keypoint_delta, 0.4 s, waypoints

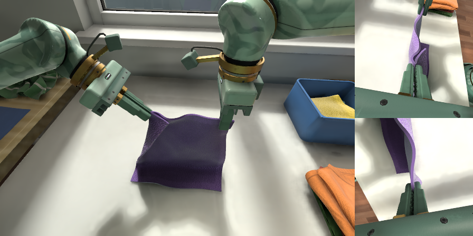R 103 280 257, 0 100 -4, 10 4 99, 3. L -73 273 280, 72 68 -11, -14 -1 -99, 4. Base. Head 6 46. Camera 461, 0 72 70, 100 0 0

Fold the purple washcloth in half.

R505538544500500503499500494 L511533545487512499488512507 B500500500 E501500
